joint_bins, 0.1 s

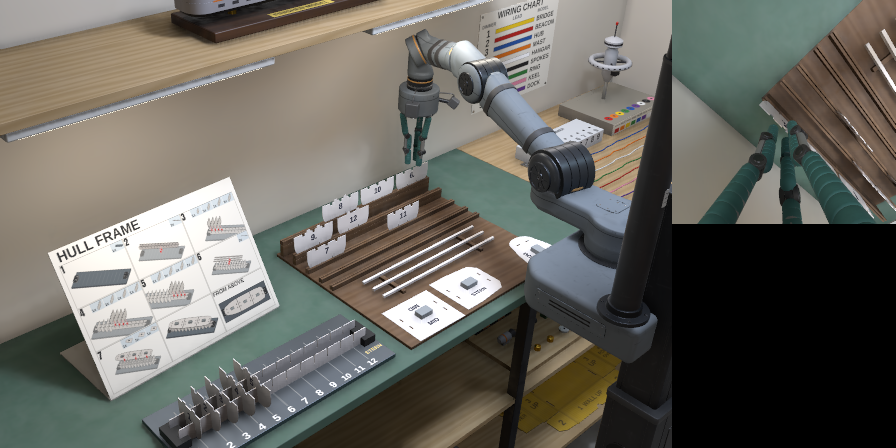R joints 1 11 64 36 -29 96 -131, 718 -107 122, 1 1 -100, -100 0 -1, 18. Torso joints 808. Base. Camera -620 1317 1125, 64 -56 -53, -65 -76 1

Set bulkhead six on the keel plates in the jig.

129 128 128 127 128 129 127 35 128 128 129 128
